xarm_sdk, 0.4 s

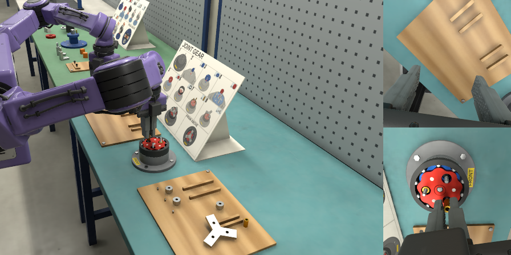R 461 -89 943, 0 2 -100, -98 -18 0, 10. L 403 174 992, 0 0 -100, 66 -76 0, 76. Base. Camera 134 -986 1490, 41 77 -48, 90 -44 6
right.set_servo_cartesian([460.9, -89.3, 942.8, -179.7, 1.2, -79.8])
right.set_gripper_position(90)
left.set_servo_cartesian([402.6, 173.5, 991.9, -179.9, 0.1, 41.0])
left.set_gripper_position(689)
base.move(0.0, 0.0, 0.0)

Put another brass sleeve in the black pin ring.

right.set_servo_cartesian([461.1, -89.0, 926.0, -179.8, 0.4, -79.8])
right.set_gripper_position(63)
left.set_servo_cartesian([402.6, 173.2, 991.9, -179.9, 0.1, 41.0])
base.move(0.1, 0.0, 0.0)
